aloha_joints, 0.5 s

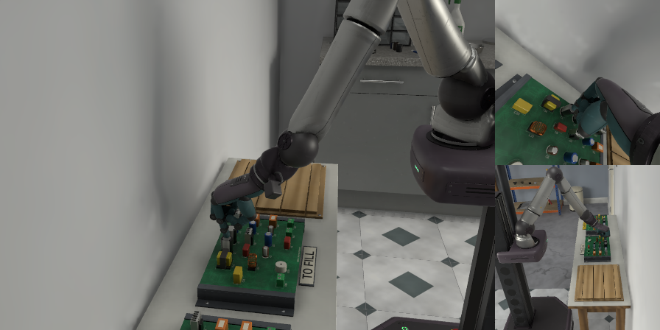R joints -39 44 -4 106 82 -26 -54, 536 245 59, 10 -9 -99, 99 0 11, 0, tips 21 44 80, 17 49 125, 6 44 74, -10 40 66, -22 38 59. Torso joints 643. Base. Camera 347 1111 586, 15 -91 -39, -99 -17 -1
[-0.681, 0.765, -0.066, 1.843, 1.438, -0.445, -0.935, 0.00, 0.021, 0.044, 0.080, 0.017, 0.049, 0.125, 0.006, 0.044, 0.074, -0.010, 0.040, 0.066, -0.022, 0.038, 0.059, 0.643, 0.000, 0.000, 0.000]

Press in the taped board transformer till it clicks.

[-0.725, 0.808, -0.019, 1.754, 1.589, -0.510, -1.052, 0.00, 0.021, 0.044, 0.080, 0.017, 0.048, 0.125, 0.006, 0.044, 0.074, -0.010, 0.040, 0.066, -0.022, 0.038, 0.060, 0.643, 0.000, 0.000, 0.000]
